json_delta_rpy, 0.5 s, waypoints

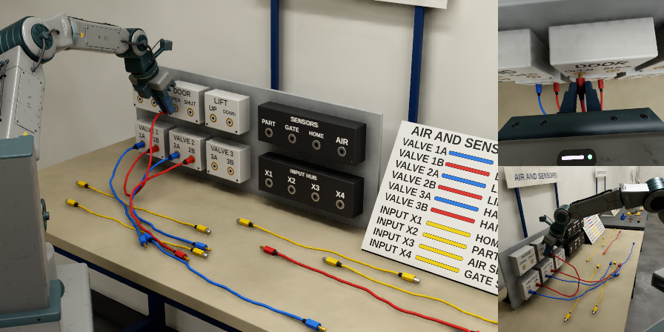R 662 -364 208, 31 -41 -86, -79 -61 1, 13. Base. Camera -1398 -139 847, 91 -19 -36, -21 -98 -1

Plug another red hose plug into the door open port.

{"arm": {"position": {"x": 12.0, "y": -14.8, "z": 0.2}, "rotation": {"roll": -0.2, "pitch": -0.2, "yaw": 0.1}, "grip": 0.00}, "base": {"forward": -0.2, "left": 0.0, "turn_left": 0.0}}
